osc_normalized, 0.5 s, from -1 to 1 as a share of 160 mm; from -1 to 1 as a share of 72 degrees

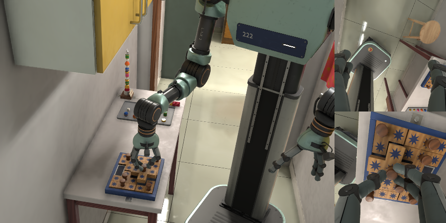R 413 -268 79, 0 -2 -100, 65 -76 1, 9, tips 0 -14 145, 12 13 146, -12 12 146. L 343 215 257, 15 -17 -97, 64 -73 22, 126, tips 0 75 145, 12 -74 147, -12 -74 147. Base. Camera 1248 294 961, -73 -42 -54, -53 84 6

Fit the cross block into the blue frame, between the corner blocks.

[-0.004, 0.001, -0.024, -0.003, -0.009, 0.004, 1.00, 0.000, 0.000, 0.000, 0.000, 0.000, 0.000, 0.000, 0.000, 0.000, 0.000, 0.000, 0.000, 0.000, 0.000, 0.000, -1.00, 0.000, 0.000, 0.000, 0.000, 0.000, 0.000, 0.000, 0.000, 0.000, 0.000, 0.000, 0.000]
